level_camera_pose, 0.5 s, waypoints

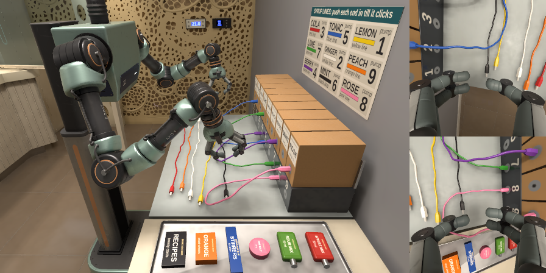R 69 424 654, 34 91 22, 94 -34 -6, 25, tips 0 -22 130, 12 20 131, -12 21 131. L 80 425 1273, 19 97 -17, -98 19 -3, 25, tips 0 22 129, 12 -21 130, -12 -21 131. Base. Camera 592, -1 47 88, 100 3 0
R517606414534591522594466494025t500500500i500500500m500500500 L520606568519597483402519497025t500500500i500500500m500500500 B500500500

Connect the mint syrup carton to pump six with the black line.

R515634411512599501599488496026 L518634570504600502400504498025
